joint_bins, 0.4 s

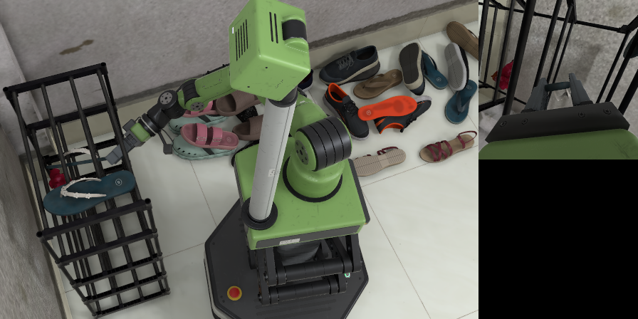R joints -15 104 52 72 -15 25 -35, 236 499 680, -45 82 -36, -49 11 86, 42. Torso joints 132. Camera -616 374 2225, 45 -13 -88, -18 -98 5

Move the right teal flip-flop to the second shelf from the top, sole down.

111 121 112 116 125 123 99 101 128
